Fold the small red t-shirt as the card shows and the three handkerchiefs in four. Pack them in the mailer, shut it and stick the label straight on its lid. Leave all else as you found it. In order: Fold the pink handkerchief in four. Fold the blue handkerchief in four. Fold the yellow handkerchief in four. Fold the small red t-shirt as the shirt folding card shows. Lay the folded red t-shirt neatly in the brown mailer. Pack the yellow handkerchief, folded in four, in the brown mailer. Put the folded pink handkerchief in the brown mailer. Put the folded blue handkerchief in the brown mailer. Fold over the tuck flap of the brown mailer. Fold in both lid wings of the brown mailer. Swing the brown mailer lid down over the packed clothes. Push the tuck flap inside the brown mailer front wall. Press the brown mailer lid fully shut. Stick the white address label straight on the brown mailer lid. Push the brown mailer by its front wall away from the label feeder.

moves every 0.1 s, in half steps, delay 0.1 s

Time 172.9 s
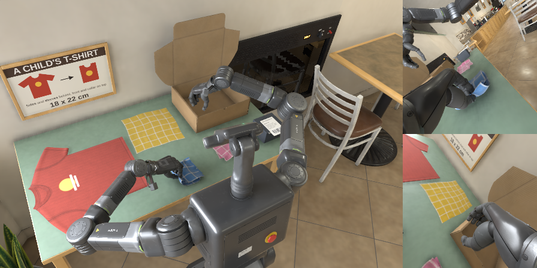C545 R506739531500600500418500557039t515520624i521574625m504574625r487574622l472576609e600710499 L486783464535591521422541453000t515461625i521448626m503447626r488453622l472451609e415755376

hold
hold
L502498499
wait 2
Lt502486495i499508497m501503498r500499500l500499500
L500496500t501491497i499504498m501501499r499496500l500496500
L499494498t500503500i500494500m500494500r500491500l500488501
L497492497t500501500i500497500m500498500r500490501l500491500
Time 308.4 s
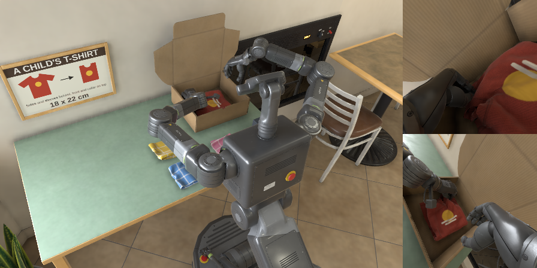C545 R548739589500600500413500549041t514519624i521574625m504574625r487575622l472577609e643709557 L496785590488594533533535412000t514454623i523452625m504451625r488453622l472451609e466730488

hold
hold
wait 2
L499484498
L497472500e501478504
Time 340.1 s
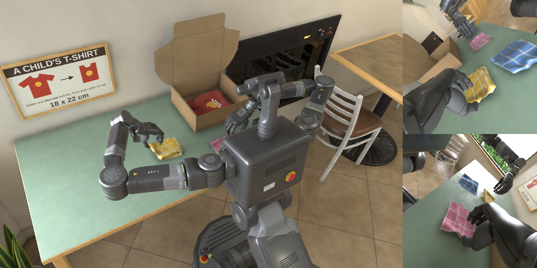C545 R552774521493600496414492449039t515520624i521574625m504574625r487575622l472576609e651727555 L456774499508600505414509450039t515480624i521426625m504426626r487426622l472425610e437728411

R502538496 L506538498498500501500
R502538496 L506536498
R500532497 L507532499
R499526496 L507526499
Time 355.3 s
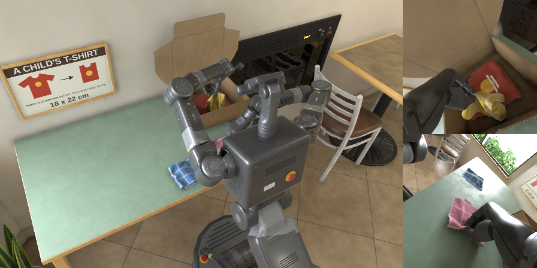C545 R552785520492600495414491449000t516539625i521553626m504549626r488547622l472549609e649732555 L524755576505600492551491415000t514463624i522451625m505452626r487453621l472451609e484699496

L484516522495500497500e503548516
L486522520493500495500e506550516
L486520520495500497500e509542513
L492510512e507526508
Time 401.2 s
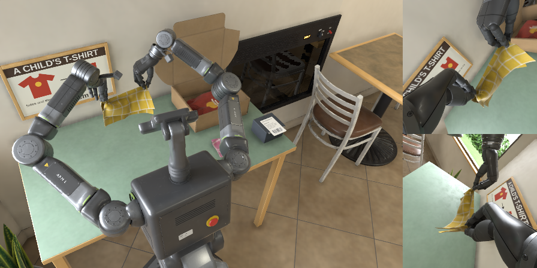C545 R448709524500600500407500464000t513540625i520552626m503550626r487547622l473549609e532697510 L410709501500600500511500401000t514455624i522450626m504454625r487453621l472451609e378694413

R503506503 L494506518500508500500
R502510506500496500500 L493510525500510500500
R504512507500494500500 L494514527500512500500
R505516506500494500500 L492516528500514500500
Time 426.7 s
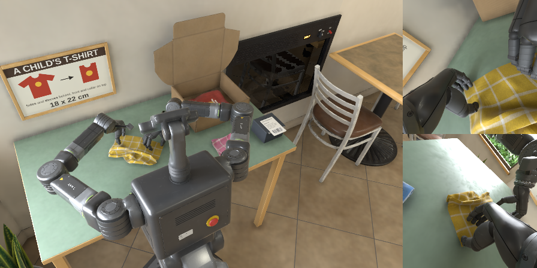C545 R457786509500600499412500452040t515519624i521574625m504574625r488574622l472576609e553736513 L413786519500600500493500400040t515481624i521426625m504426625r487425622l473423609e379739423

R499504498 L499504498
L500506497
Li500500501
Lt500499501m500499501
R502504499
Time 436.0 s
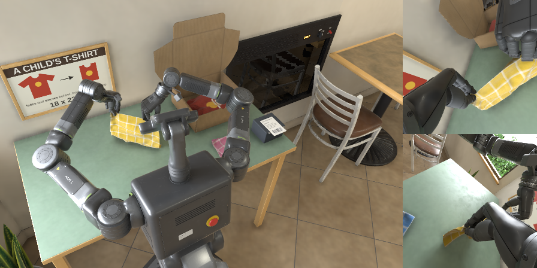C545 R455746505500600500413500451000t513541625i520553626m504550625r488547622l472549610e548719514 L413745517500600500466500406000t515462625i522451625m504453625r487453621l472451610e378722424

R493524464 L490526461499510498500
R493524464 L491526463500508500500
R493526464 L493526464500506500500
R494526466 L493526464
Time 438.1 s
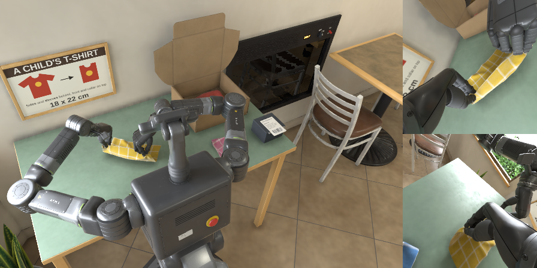C545 R449766480501600500413500451000t513541625i520553626m504550625r488547622l472549610e543725515 L406766491500600500459500409000t515462625i522451625m504453625r487453621l472451610e366734399

R503498500 L502496499
hold
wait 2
R503500503 L501500504
R504502510 L504500510500498500500
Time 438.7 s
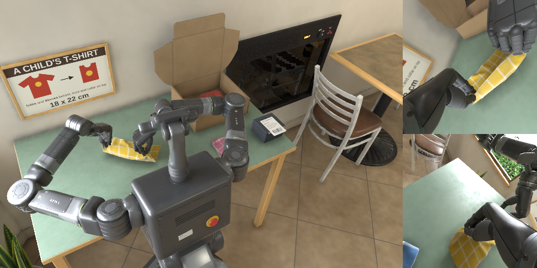C545 R449766480501600500413500451000t513541625i520553626m504550625r488547622l472549610e543726515 L406766491500600500459500409000t515462625i522451625m504453625r487453621l472451610e366734400

R503502516 L503502513500496500500
R502502517 L503502516501496502500
R500502518501502502500 L503504516501496502500
R501504520 L503506516500496500500
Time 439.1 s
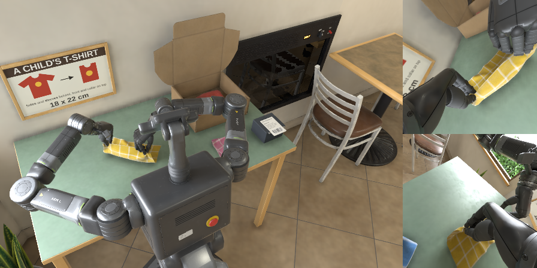C545 R449767484500600500412500452000t513541625i520553626m504550625r488547622l472549610e544727515 L407767495500600500462500407000t515462625i522451625m504453625r487453621l472451610e367735402

R503504521 L503506516500496500500
R503506521 L503506519500494500500
R503506524 L503508521500494500500
R501508526 L503508521500494500500
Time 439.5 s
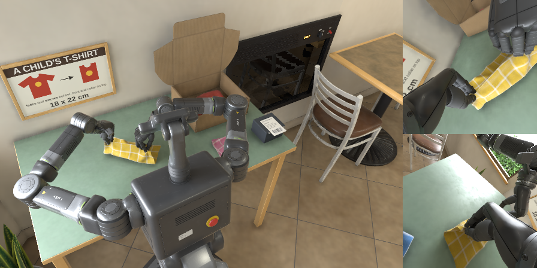C545 R449769489500600500412500452000t513541625i520553626m504550625r488547622l472549610e546728514 L407769499500600500466500406000t515462625i522451625m504453625r487453621l472451610e369736406

R501508526 L504508520501494502500
R501510526 L504510520501494502500
R504510526 L504512523500496500500
R504512526 L503512521500496500500
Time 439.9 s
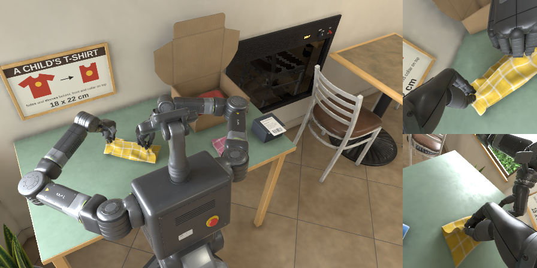C545 R450771495500600500412500452000t513541625i520553626m505549625r488547622l472549610e546730514 L408772504500600500470500405000t515462625i522451625m504453625r487453621l472451610e371737410

R502512527 L503512521500494500500
R501514526e500504500 L501514520500494500500
R501514526e500504500 L503516521501494502500
R501514526e500506500 L501516520501494502500
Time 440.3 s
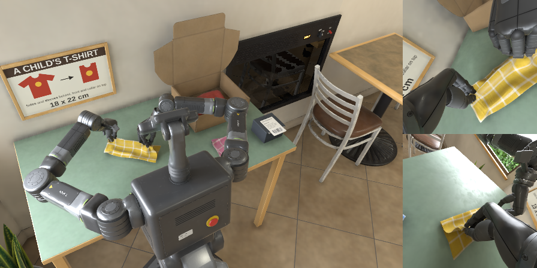C545 R450775501500600500412500452000t513541625i520553626m505548624r488547622l472549610e547731514 L408775509500600500474500404000t515462625i522451625m504453625r487453621l472451610e373738414

R501516526 L503516519502494499500
R501518523 L502516517502494499500
R499516517 L501516510
R499516511 L501516504500496500500
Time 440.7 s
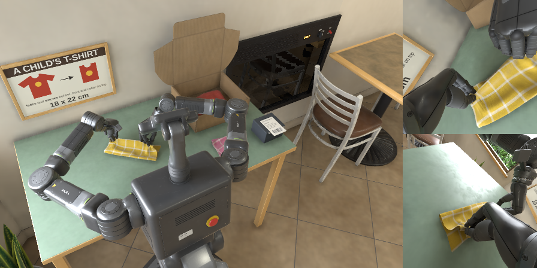C545 R450779507500600500412500452000t513541625i520553626m505548624r488547622l472549610e547733514 L408779513500600500477500403000t515462625i522451625m504453625r487453621l472451610e374740416

R498516501 L500518497
R499518496 L499516493e498502494
R499516490 L498514489
R498514489 L498510489
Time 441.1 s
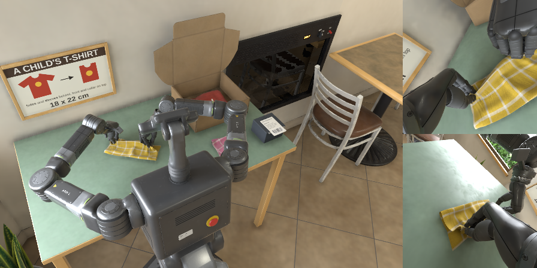C545 R450783506500600500412500452000t513541625i520553626m505548624r488547622l472549610e546735514 L408783512500600500478500402000t515462625i522451625m504453625r487453621l472451610e374741415

R497512487 L498510489
R498508489 L496506490
R501504492 L499502493
L502500496
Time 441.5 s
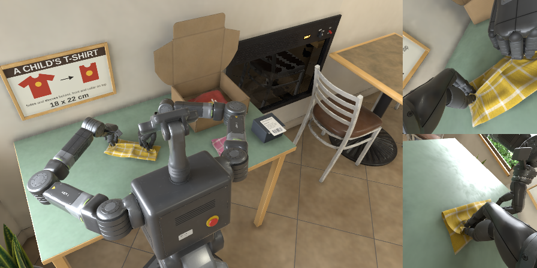C545 R449785505500600500412500452000t513541625i520553626m505548624r488547622l472549610e546736514 L407785510500600500478500402000t515462625i522451625m504453625r487453621l472451610e373742413

hold
hold
hold
R500500497 L502500499
R502502499 L502502499
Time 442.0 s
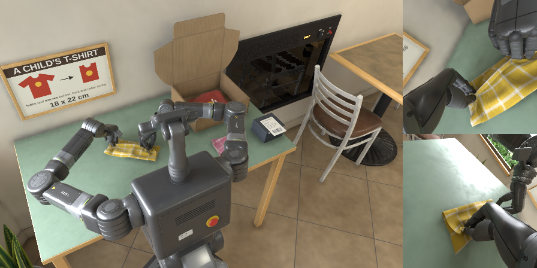C545 R449785505500600500412500452000t513541625i520553626m505547624r488547622l472549610e546736514 L407785510500600500478500402000t515462625i522451625m504453625r487453621l472451610e373742413

R503502500t503513495i500490496m500501500r500503500l500503500 L501502502t501486495i498507497m500501498r500497501l500498500
R504500502t502506498i501495498m500503501r500505500l500505500 L500500503t500492498i498501499m500498499r500496501l500496500
R507500502t502494499i501505499m499510501r500509500l500510500 L501500504t500502499i499492500m500489500r500489501l500490500
R507500502t501498500i500500499m499505501r500505500l500505500 L501498504t501497499i500493501m500495500r500496500l500495500
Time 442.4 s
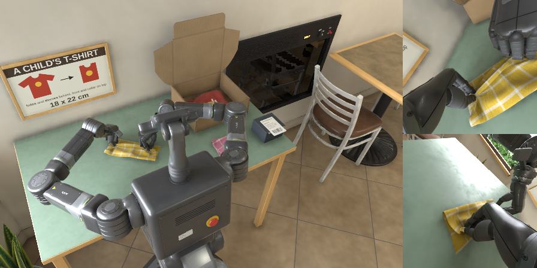C545 R450785505500600500412500452000t514542624i522554626m505550624r488550622l472553609e547736514 L408785511500600500478500402000t514462625i521450625m504450625r487450622l472448610e374742414

R506498500t501492500i499506498m499510501r500508500l499507500 L501498504t501504500i500490499m500491501r500493499l500493500
R506496500t500496500i499503499m500506501r500504500l500504500 L501496504t500502500i500496499m500497500r500497499l501497500
R507498502t500492500i500508500m500511501r500508500l500507500 L504496505t500508500i500493499m500493500r500492500l500494500
R507498502t500497501i500503501m500503501r500504500l501504500 L504498505t500503500i500499500m500498500r500497500l500497500
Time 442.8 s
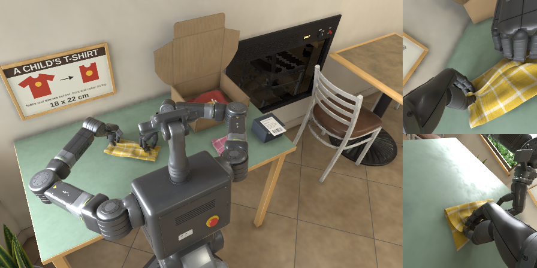C545 R451786505500600500412500452009t515535624i521559625m504560625r488558622l472561609e548736513 L408785512500600500478500402007t515464624i521441625m504442625r487442621l472440610e375742415

R507498502t500493501i500507501m500506500r500508500l501508500 L501498504t500507500i500494501m500494500r500493500l500493500
R506498500t500497500i500503500m500502500r500503500l501503500 L501498504t500503500i500497500m500497500r500497500l500496500
R506498500t500492500i500509500m500507500r500507500l500507500 L501498504t500508500i500492500m500492500r500492500l500492500
R504498502t500499500i500504500m501500500r500501500l500501500 L502498506t500502500i500498500m500498500r500498500l500498500
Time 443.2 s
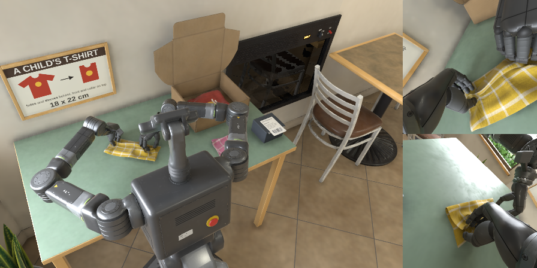C545 R452786506500600500412500452021t515529625i521565625m504566625r488566622l473567609e549736513 L408786513500600500478500402019t515470624i521436625m504436625r487435621l472433610e375742417

R505498503t500495500i500506500m500504500r500505500l500505500 Lt500507500i500494500m500494500r500494500l500494500
R507498502t500493500i500506500m500506500r500507500l500507500 L503496503t500507500i500493500m500493500r500493500l500493500
Ri500507500m500507500
Ri500505500
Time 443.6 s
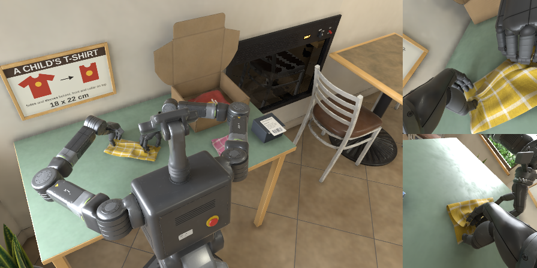C545 R453786507500600500412500452036t514522625i521573625m504572626r488573622l472575610e550737513 L408785515500600500478500402035t515478624i521428625m504428625r487427621l472425610e376742417

Ri500501500m500501500r500501500
Ri500499500
Ri500498500
hold
R499498498
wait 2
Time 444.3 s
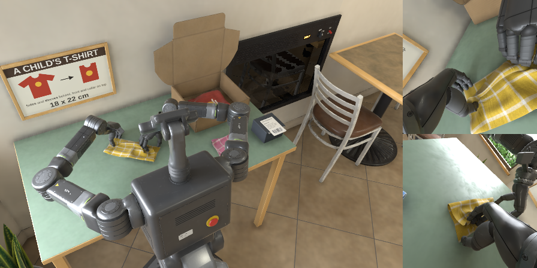C545 R453786507500600500412500452040t514519625i521574625m504574625r488575622l472577610e550737513 L409785515500600500478500402039t515480624i521426625m504426625r487425621l472424610e376742417

R500498497
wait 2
R500488497 L502486499
R500478497 L502472499
R502470499 L502462499
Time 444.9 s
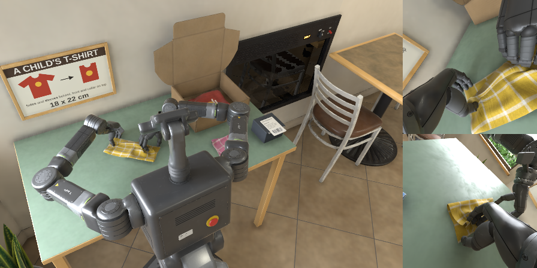C545 R453784507500600500412500452040t514519625i521574625m504574625r488575622l472577610e550736513 L408783515500600500479500402039t515480624i521426625m504426625r487425621l472424610e376741418

R502468499e500482503 L500460497500498500500
R502464499500502500500e500480503 L499460496500492500500
R501462502500504500500e501482502 L496458495500484500500
R505462503498506501500e503484500 L492460494500480500500
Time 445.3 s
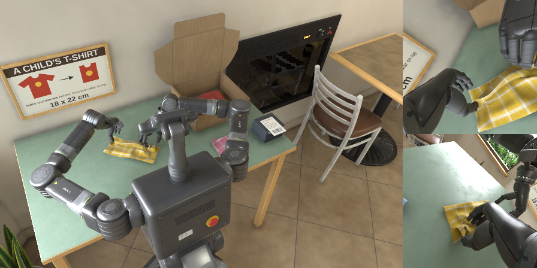C545 R453777507500600500412500453040t514519625i521574625m504574625r488575622l472577610e550732514 L408775514500600500484500401039t515480624i521426625m504426625r487425621l472424610e375737418

R509462508500506500500 L488462489500480500500
R513464512500506500500 L484466485500480500500
R514466517500506500500 L483470483500480500500
R514470519500506500500 L483472483500482503500
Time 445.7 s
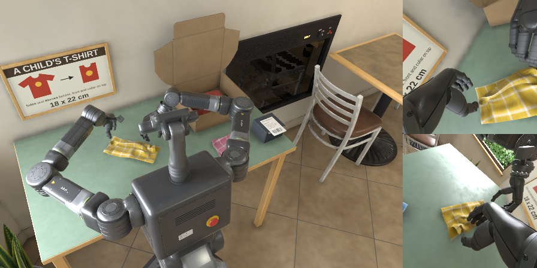C545 R455769510499600500410500457040t514519625i521574625m504574625r488575622l472577610e553729514 L405768512500600500499500400039t515480624i521426625m504426625r487425621l472424610e373734416

R517472520500506500500 L481478482498484501500
R516476518500506500500 L483484483500486500500
R512482514 L485488486500490500500
R508490506 L492492491500494500500
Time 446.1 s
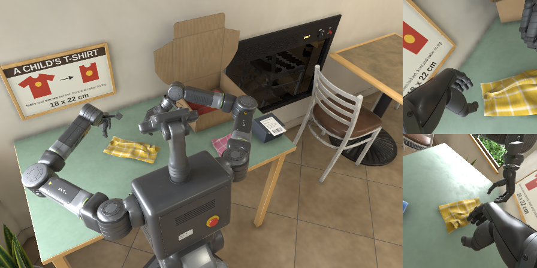C545 R459765514499600500408499461040t514519625i521574625m504574625r488575622l472577610e555727513 L401765509500600500510500400039t515480624i521426625m504426625r487425621l472424610e372732414

hold
hold
hold
R492500491 L505498496500504500500
R487504485500498500500t501501500 L509500495500508500500i500501500m500501500r500501500
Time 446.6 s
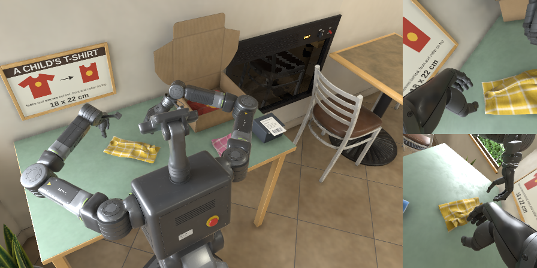C545 R458764514500600500408499461040t514519625i521574625m504574625r488575622l472577610e555727513 L401764508500600500510500400039t515480624i521426625m504426625r487425621l472424610e372732413

R484508479 L512502495500512500500
R482512476500496500500 L515504495500512500500t500499500i500499500m501500500l500501500
R479514476500496500500 L516508494500514500500i500501500m500501500
R479516476500496500500r500499500l500499500 L516512494500516500500t501500500i500499500m499500500r500501500e499500498
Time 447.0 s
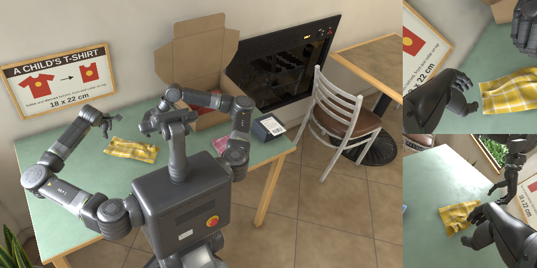C545 R454767509500600500409500459039t515520625i521574625m504574625r488575622l472577610e551728514 L404766508500600500501500400038t515479624i521426625m504426625r487426621l472424610e372733413

R482518476500494500500e479502503 L513516494502516499500t501496500i500502500m500501500e499504496
R483520478502494499500 L513518494502516499500t500499500m500501500
R486522481502494499500 L513522494500518500500t500497500l501501500
R488526484500494500500i500499500m500499500 L512524495500518500500t500501500i500501500m500501500r500501500
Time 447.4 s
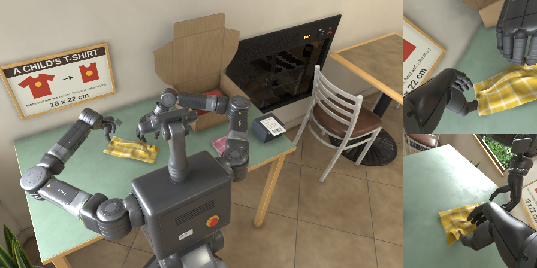C545 R451772505501600500411501455039t515520625i521574625m504574625r488574622l472576610e547729514 L407770507500600500488500401035t515477624i521428625m504428625r487427621l472425610e371735412

R492524491 L509526498500518500500
R498524494500496500500 L506528498500516500500
R499526496 L503528497500512500500
R500526497 L500528497500508500500
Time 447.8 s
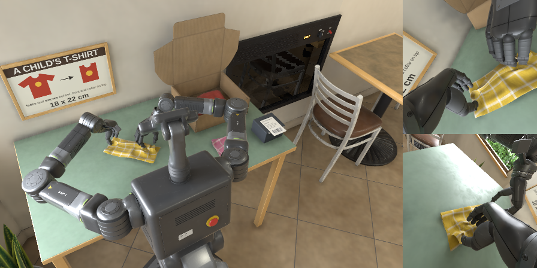C545 R449778504501600500412501452038t515520625i521573625m504573625r488574622l472576610e546733514 L408776507500600500477500403035t515478624i521428625m504428625r487428621l473425610e372738411

R502526499 L500530497
R502524499 L502530499
R502522499 L502528499
R502518499 L502524499
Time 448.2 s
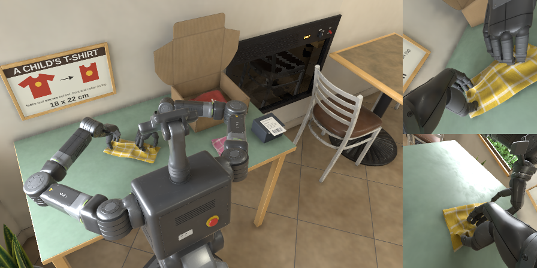C545 R449783504501600500412500452038t515520625i521573625m504573625r488574622l472576610e546735514 L408783507500600500475500403035t515478624i521428625m504428625r487428621l473425610e372741411

R502510499
L502504499
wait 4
R500500497 L500500497
R500502497
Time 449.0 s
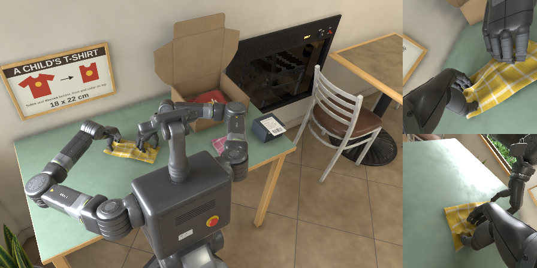C545 R450785504501600500412500452038t515520625i521573625m504573625r488574622l472576610e546736514 L408785507500600500475500403035t515478624i521428625m504428625r487428621l473425610e372743411

R500502497 L500502497
L502500499
hold
hold
